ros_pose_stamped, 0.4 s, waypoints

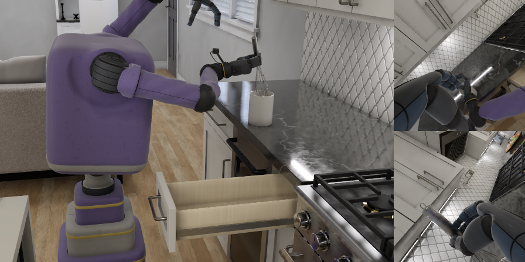R 642 20 459, 84 47 26, 48 -88 2, 14, tips 17 25 105, 26 54 107, 7 54 107. L 413 -23 599, 0 0 -100, -100 0 0, 83, tips 17 11 104, 26 -92 107, 7 -92 107. Camera -6 -1653 777, 23 91 -34, 97 -23 2
right_pose: {position: {x: 0.6422, y: 0.0198, z: 0.4589}, orientation: {x: -0.588, y: -0.158, z: -0.769, w: 0.192}}
right_gripper: {position: 0.0136}
right_thumb: {thumb_x: 0.0168, thumb_y: 0.0250, thumb_z: 0.1055}
right_index: {index_x: 0.0263, index_y: 0.0543, index_z: 0.1066}
right_middle: {middle_x: 0.0072, middle_y: 0.0543, middle_z: 0.1066}
left_pose: {position: {x: 0.4131, y: -0.0234, z: 0.5990}, orientation: {x: 0.707, y: -0.707, z: -0.001, w: 0.001}}
left_gripper: {position: 0.0826}
left_thumb: {thumb_x: 0.0168, thumb_y: 0.0108, thumb_z: 0.1042}
left_index: {index_x: 0.0263, index_y: -0.0918, index_z: 0.1066}
left_middle: {middle_x: 0.0072, middle_y: -0.0918, middle_z: 0.1066}

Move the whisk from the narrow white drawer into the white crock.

right_pose: {position: {x: 0.6353, y: 0.0168, z: 0.3885}, orientation: {x: -0.556, y: -0.151, z: -0.793, w: 0.197}}
right_gripper: {position: 0.0000}
right_thumb: {thumb_x: 0.0183, thumb_y: 0.0490, thumb_z: 0.0965}
right_index: {index_x: 0.0263, index_y: 0.0372, index_z: 0.0987}
right_middle: {middle_x: 0.0072, middle_y: 0.0443, middle_z: 0.1027}
left_pose: {position: {x: 0.4133, y: -0.0231, z: 0.5989}, orientation: {x: 0.707, y: -0.707, z: -0.002, w: 0.000}}
